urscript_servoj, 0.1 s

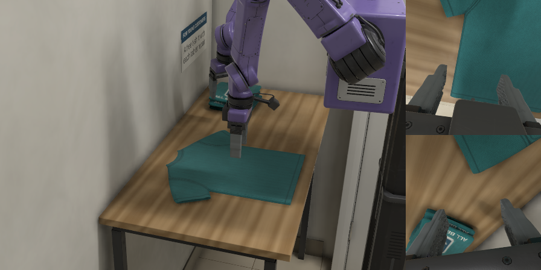R joints 130 26 22 116 -66 -51 132, 453 -242 149, 8 -19 -98, 79 61 -5, 74. L joints 141 -6 22 130 -36 -17 64, 341 121 141, 0 0 -100, -3 -100 0, 74. Torso joints 846. Base. Camera 144 1451 842, 20 -87 -45, -97 -22 1
servoj([2.2726, 0.4463, 0.3856, 2.0228, -1.1449, -0.8976, 2.2990]) # right
rq_move(55) # right
servoj([2.4611, -0.1019, 0.3897, 2.2744, -0.6361, -0.2974, 1.1085]) # left
rq_move(55) # left
set_torso([0.846])
set_base([0.000, 0.000, 0.0000])

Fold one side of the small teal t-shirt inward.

servoj([2.2548, 0.4548, 0.3887, 2.0222, -1.1731, -0.8831, 2.2666]) # right
rq_move(65) # right
servoj([2.4148, -0.1076, 0.4426, 2.2521, -0.7933, -0.3226, 1.3122]) # left
rq_move(66) # left
set_base([0.000, 0.000, -0.0004])
